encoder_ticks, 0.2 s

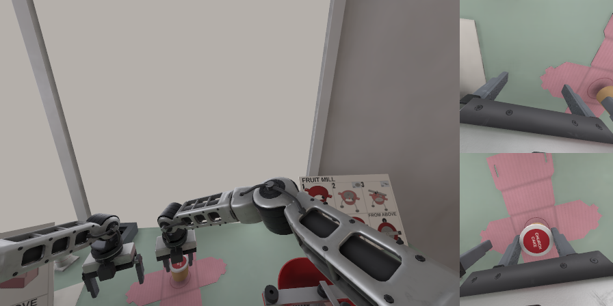R joints 90 2 -117 57 -84 62 -121, 565 -20 62, 17 -1 -98, -6 -100 0, 59. L joints 87 16 -116 51 -74 67 -151, 575 154 44, 0 -2 -100, -6 -100 2, 110. Torso joints 431. Base. Camera 128 -33 553, 90 -34 -27, -35 -94 0
3069,2073,713,2697,1094,2751,675,59,3033,2231,730,2627,1212,2808,327,110,431,0,0,2048

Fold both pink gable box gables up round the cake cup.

3045,2060,711,2665,1090,2741,656,55,3033,2231,729,2629,1211,2807,328,110,431,0,0,2048
